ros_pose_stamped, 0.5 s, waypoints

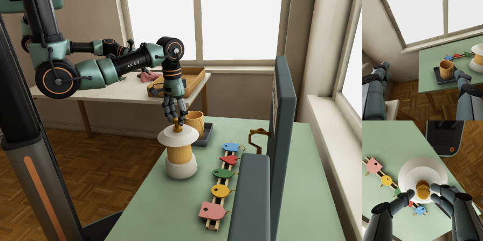R 362 -230 219, 0 0 -100, -10 100 0, 32, tips 0 -25 146, 12 24 147, -12 24 147. L 461 202 324, 69 -65 -32, -73 -62 -29, 126, tips 0 75 145, 12 -74 147, -12 -74 147. Base. Camera 56 -900 578, 39 81 -45, 88 -47 -8
right_pose: {position: {x: 0.3617, y: -0.2296, z: 0.2189}, orientation: {x: -0.050, y: 0.999, z: 0.000, w: 0.001}}
right_gripper: {position: 0.0316}
right_thumb: {thumb_x: 0.0000, thumb_y: -0.0250, thumb_z: 0.1458}
right_index: {index_x: 0.0115, index_y: 0.0239, index_z: 0.1469}
right_middle: {middle_x: -0.0115, middle_y: 0.0236, middle_z: 0.1466}
left_pose: {position: {x: 0.4605, y: 0.2019, z: 0.3237}, orientation: {x: 0.700, y: -0.415, z: 0.567, w: 0.129}}
left_gripper: {position: 0.1261}
left_thumb: {thumb_x: 0.0000, thumb_y: 0.0752, thumb_z: 0.1454}
left_index: {index_x: 0.0115, index_y: -0.0741, index_z: 0.1465}
left_middle: {middle_x: -0.0115, middle_y: -0.0741, middle_z: 0.1465}
base: {forward: 0.0000, left: 0.0000, turn_left: 0.000}

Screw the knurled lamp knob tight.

right_pose: {position: {x: 0.3624, y: -0.2288, z: 0.2185}, orientation: {x: -0.566, y: 0.825, z: 0.001, w: -0.001}}
right_gripper: {position: 0.0115}
right_thumb: {thumb_x: 0.0000, thumb_y: -0.0165, thumb_z: 0.1458}
right_index: {index_x: 0.0115, index_y: 0.0154, index_z: 0.1469}
right_middle: {middle_x: -0.0115, middle_y: 0.0156, middle_z: 0.1466}
left_pose: {position: {x: 0.4607, y: 0.2018, z: 0.3237}, orientation: {x: 0.700, y: -0.415, z: 0.567, w: 0.129}}
base: {forward: 0.0001, left: -0.0001, turn_left: 0.000}
